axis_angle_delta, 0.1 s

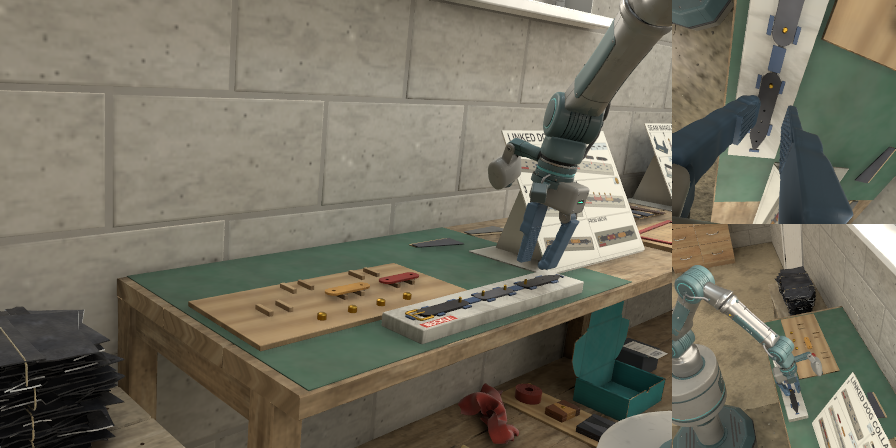R 497 -335 890, 17 1 -98, 98 -2 17, 29. Camera -97 691 1185, 71 -67 -23, -67 -74 8

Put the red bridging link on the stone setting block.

position: 2.6 3.3 1.5; rotation: -0.03 -1.00 -0.01 1.9
